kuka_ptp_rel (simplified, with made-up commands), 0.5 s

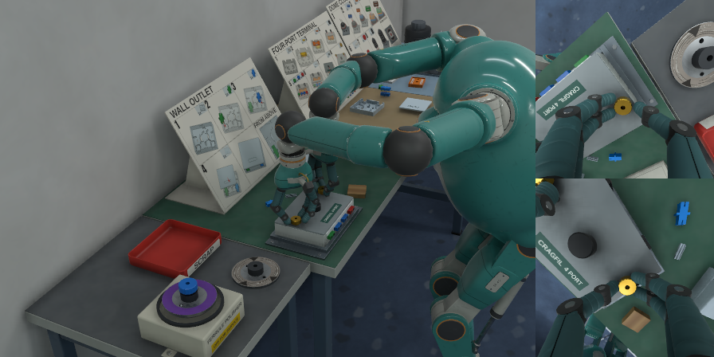R joints 113 -1 -64 60 81 -96 133, 420 215 67, 2 0 -100, 64 -77 1, 16, tips 0 -15 144, 12 16 146, -12 18 146. L joints 96 90 -76 106 -81 83 72, 470 359 71, 0 1 -100, 83 56 0, 24, tips 0 21 146, 12 -20 147, -12 -20 147. Torso joints 428. Base. Camera 231 1688 955, 19 -85 -50, -98 -19 -5

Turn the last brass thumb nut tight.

R: PTP_REL {A1 0.00, A2 0.04, A3 0.00, A4 0.09, A5 0.01, A6 -0.01, A7 0.06}
R: GRIP(33.7)
R: SET_thumb({thumb_x 0.0, thumb_y -15.6, thumb_z 2.9})
R: SET_index({index_x 0.0, index_y 13.2, index_z 2.4})
R: SET_middle({middle_x 0.0, middle_y 13.3, middle_z 2.3})
L: PTP_REL {A1 0.02, A2 0.02, A3 0.01, A4 0.05, A5 0.00, A6 0.01, A7 0.03}
L: GRIP(0.4)
L: SET_thumb({thumb_x 0.0, thumb_y -29.1, thumb_z -16.3})
L: SET_index({index_x 0.0, index_y 23.0, index_z -11.3})
L: SET_middle({middle_x 0.0, middle_y 22.5, middle_z -10.4})
